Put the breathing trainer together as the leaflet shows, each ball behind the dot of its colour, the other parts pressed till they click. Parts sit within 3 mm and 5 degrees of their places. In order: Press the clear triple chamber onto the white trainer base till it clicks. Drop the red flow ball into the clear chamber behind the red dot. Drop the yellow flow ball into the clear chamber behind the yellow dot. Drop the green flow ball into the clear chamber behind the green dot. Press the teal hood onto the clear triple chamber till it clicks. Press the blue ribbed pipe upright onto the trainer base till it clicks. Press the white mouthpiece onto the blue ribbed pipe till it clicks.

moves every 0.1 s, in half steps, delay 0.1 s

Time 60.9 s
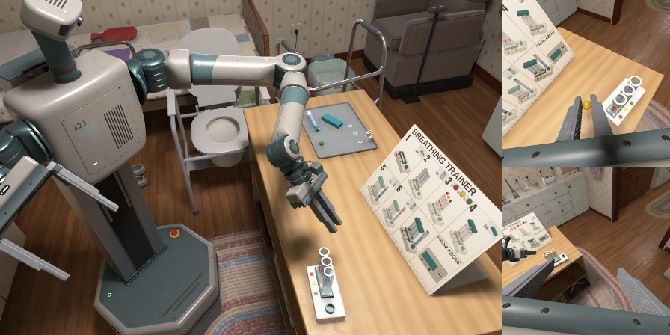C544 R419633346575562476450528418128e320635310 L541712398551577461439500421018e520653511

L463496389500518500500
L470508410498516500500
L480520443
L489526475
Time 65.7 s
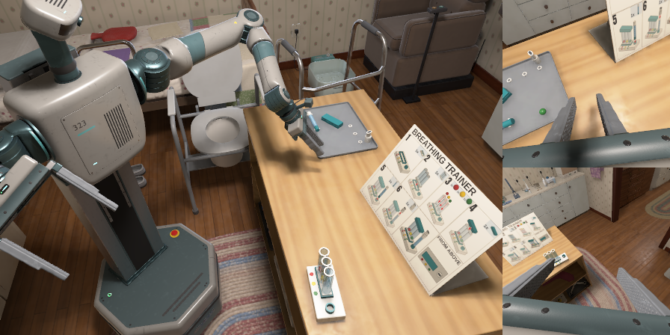C544 R419633346575562476451528418128e320635310 L549731513558581494491500400042e482644592

L517530633502480502500
L517538613502484502500
L520548587502488502500
L518550554
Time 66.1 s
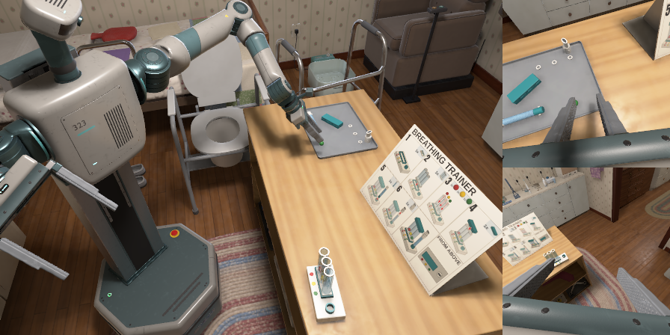C544 R419633347575562476451528418128e319635310 L551736534558582501502500400042e475641597

L515544526
L509528507500498500500
hold
hold
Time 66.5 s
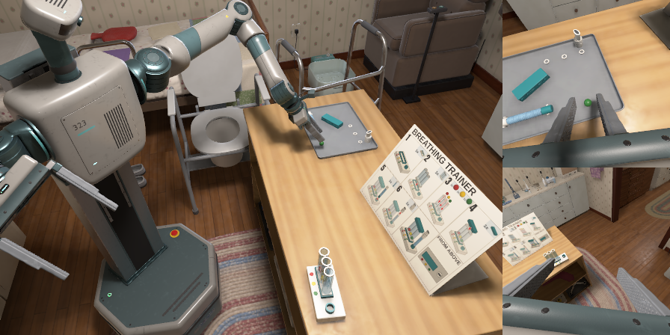C544 R419633346575562476451528418128e319635310 L554742539557582502504500400042e476641597

L502504502
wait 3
L502506498
L504508498
hold
